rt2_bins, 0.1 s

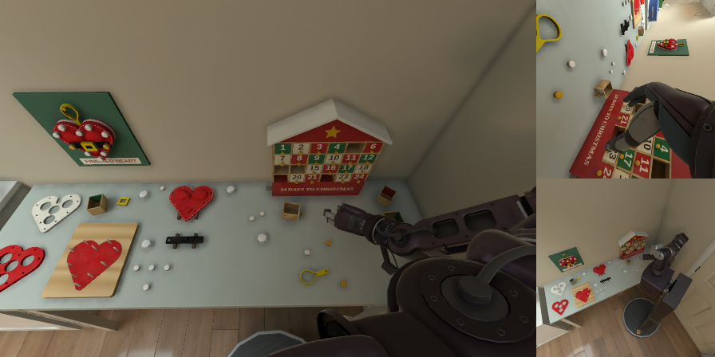R 318 -362 944, 54 -45 -71, 63 78 -1, 70, tips 12 -2 104, 20 80 105, 5 81 105, -8 34 55, -18 33 50. Base. Head -26 52. Camera 117 -36 1522, 56 -27 -78, -44 -90 0

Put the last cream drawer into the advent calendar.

0 134 130 125 129 130 130 33 128 128 128 128 128 128 128 128 128 128 128 128 128 128 128 128 128 128 128 128
